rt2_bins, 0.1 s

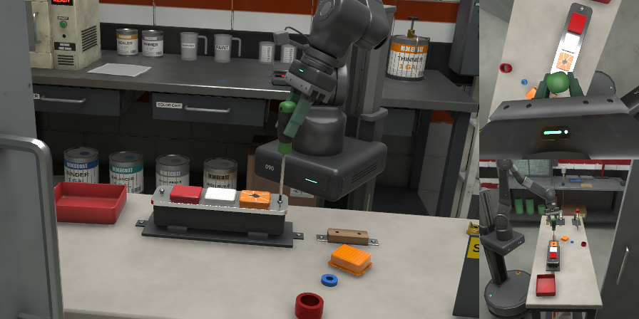R 460 155 231, 34 -22 -92, -56 -83 -1, 32. Base. Camera 1318 695 546, -75 -56 -36, -62 79 5

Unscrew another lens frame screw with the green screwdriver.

0 128 127 128 128 128 164 255 128 128 128
